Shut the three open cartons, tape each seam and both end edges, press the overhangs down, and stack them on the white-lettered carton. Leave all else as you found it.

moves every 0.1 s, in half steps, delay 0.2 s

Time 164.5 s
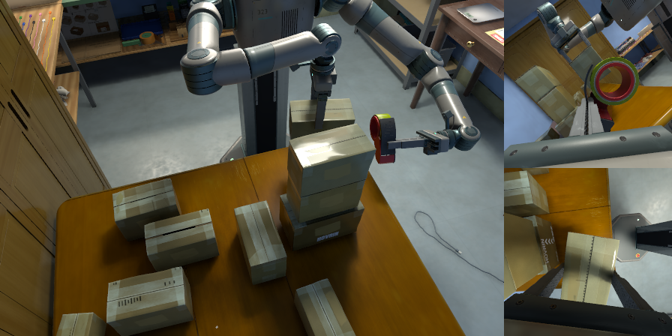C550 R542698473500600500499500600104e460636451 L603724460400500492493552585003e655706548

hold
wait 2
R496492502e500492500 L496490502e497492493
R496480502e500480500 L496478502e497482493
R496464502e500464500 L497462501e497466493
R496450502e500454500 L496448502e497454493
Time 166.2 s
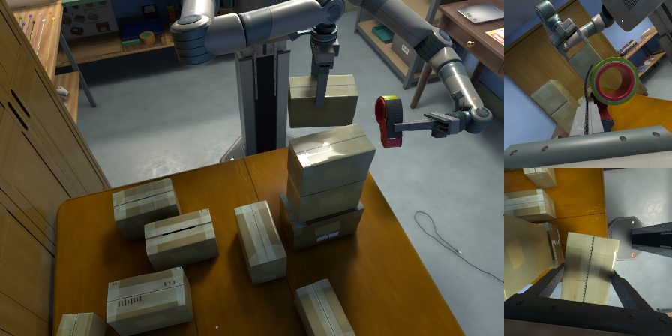C550 R541674472500600500499500600104e459612452 L603701460400500492493552585003e656684548

R496442502e500446500 L496440502e495444492
R496442502e501446498 L496440502e495444492
R498444503e501448498 L496442502e495444492
R498450503e501452498 L496448502e492448490
R498462503e501462498 L496462502e492458490
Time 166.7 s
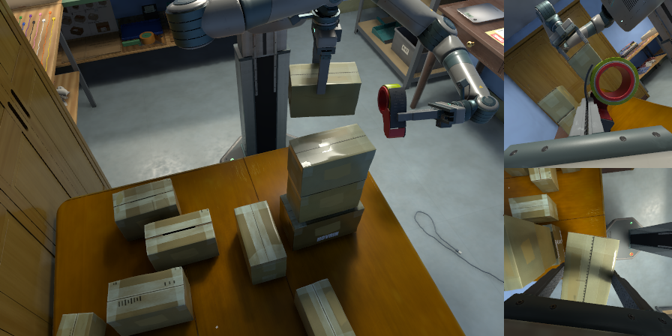C550 R541662472500600500499500600104e459600452 L602689460400500492493552585003e656672548

L498476503
R497490501
L499494502
hold
hold
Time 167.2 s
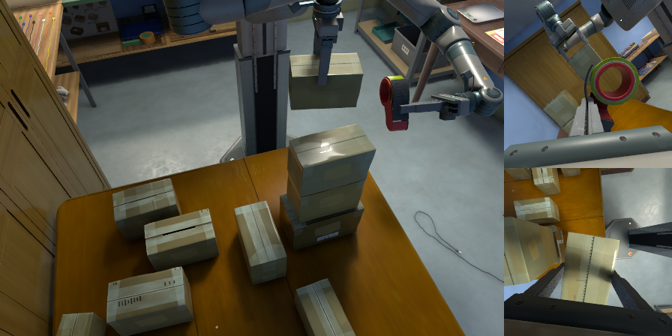C550 R541658472500600500499500600104e459595452 L602685460400500492493552585003e655667548

hold
R496490495
R496482483500498500500
R494470464500494500500
R494458445500492500500
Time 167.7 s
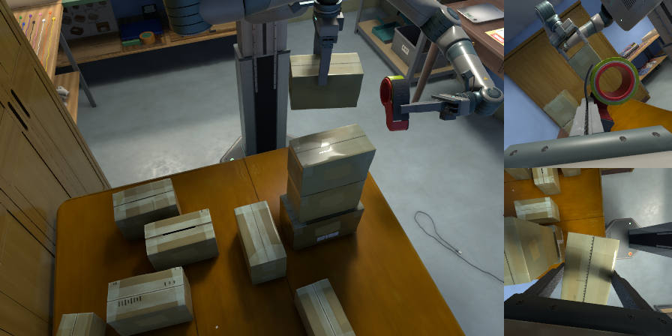C550 R541656471500600500499500600104e459595452 L603684460400500492493552585003e655667548

R494442423498488499500
R494430407498486499500
R495424395498484499500 L496496502
R494426385500484500500
R494438378498484499500
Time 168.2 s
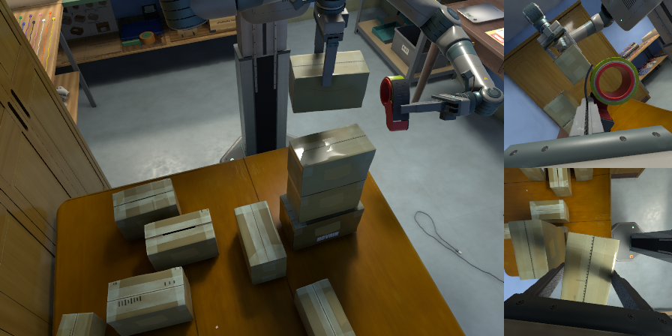C550 R541646456500600500491500600104e456591452 L603684460400500492493552585003e655667548

R492452373498484499500e517474506
R493470368498484499500e525468509
R494484366498484499500
R494500374498484499500
R494512385497486501500
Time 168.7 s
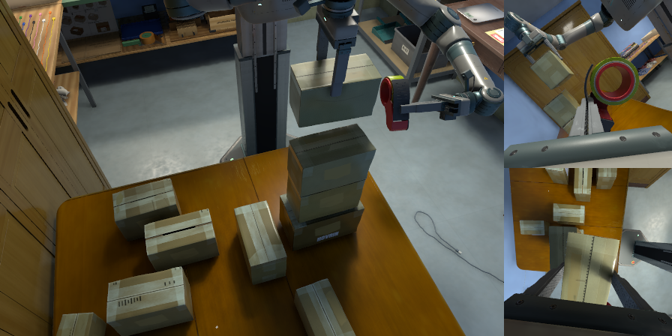C550 R540637430500600501479499598104e459586454 L603684460400500492493552585003e655666548

R494520407497488501500
R494522430
R496520457
R495514478497498498500
R495508492
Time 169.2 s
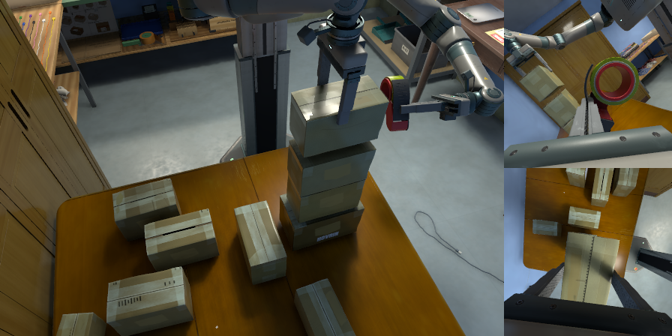C550 R539640411500600501472499596104e466588454 L603685460400500492493552585003e655666548

R497504498498498499500
hold
hold
R498498503
hold
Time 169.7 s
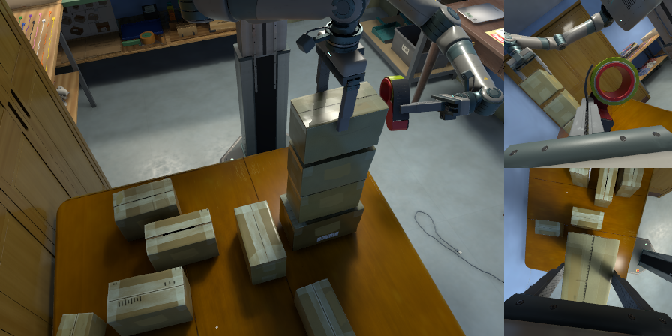C550 R539642410501600500471500596104e467589454 L603684460400500492493552585003e655666548

hold
hold
R495496504
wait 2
R497500505
R497502505
R495508504
R496512502
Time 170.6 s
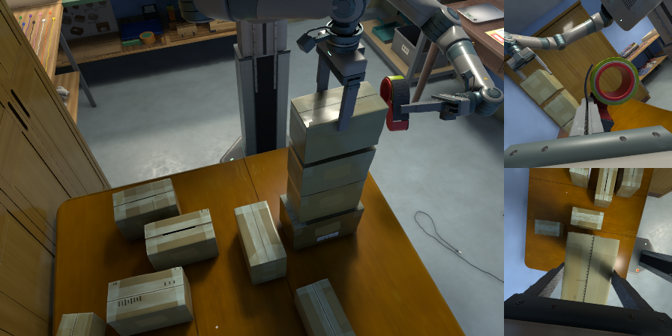C550 R539642410501600500471500596104e466589454 L603684460400500492493552585003e655666548

R496516502
R496518502
R496514502
R496510502
hold
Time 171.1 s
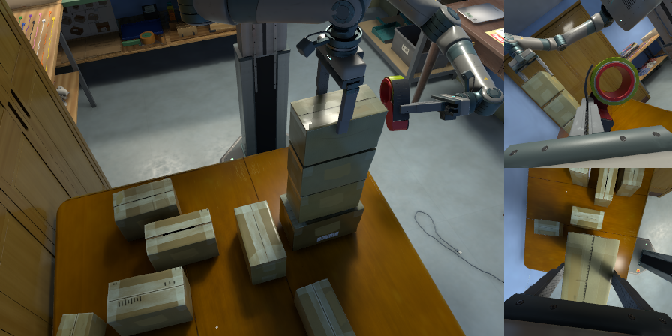C550 R539645410500600500471500596104e466591453 L603684460400500492493552585003e655666548

hold
hold
hold
R496498502
hold
hold
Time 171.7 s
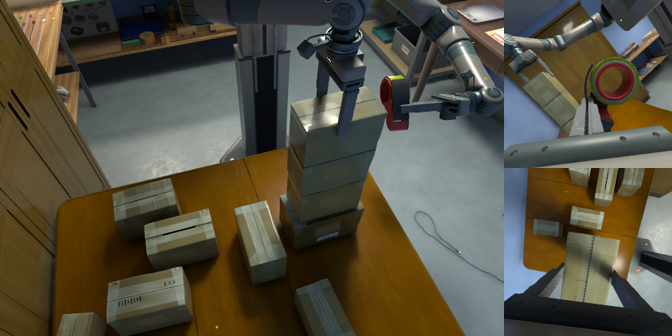C550 R539645410500600500471500596104e466591453 L603684460400500492493552585003e655666548

hold
R496498502500500500500
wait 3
R496498502500500500518
hold
hold
